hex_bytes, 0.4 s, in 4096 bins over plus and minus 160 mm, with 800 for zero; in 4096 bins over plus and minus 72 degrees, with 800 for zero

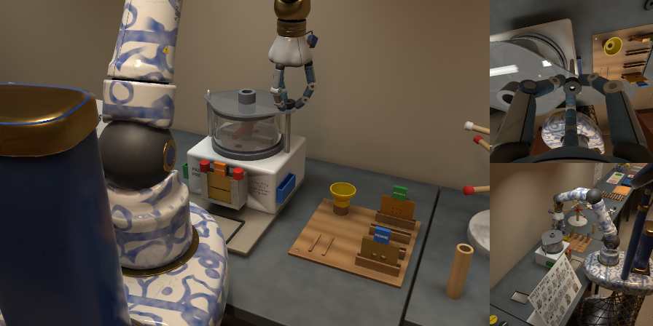R 90 395 992, -1 100 0, 40 0 -92, 23, tips 0 -18 147, 17 11 146, -18 9 147. Base. Camera 654, -1 48 88, 100 2 0

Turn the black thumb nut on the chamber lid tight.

7F77FA7FB7F4805274F1980080080080080080080F7F87F4800800800
